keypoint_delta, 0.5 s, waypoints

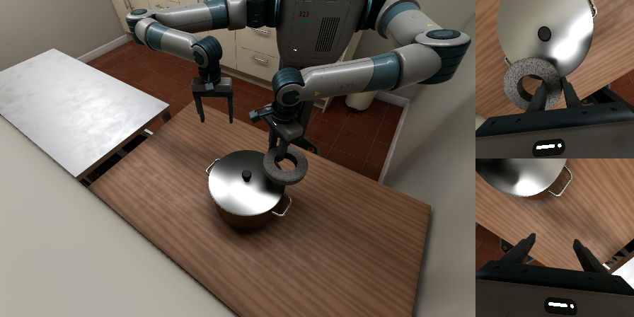R -101 572 625, 0 100 0, -100 0 8, 100. L 108 573 451, 0 100 2, -46 -2 89, 35. Base. Camera 1586, -3 80 60, 100 4 0

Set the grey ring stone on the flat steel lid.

R487511528501500502501500502 L394486492523501467480499526 B500500500
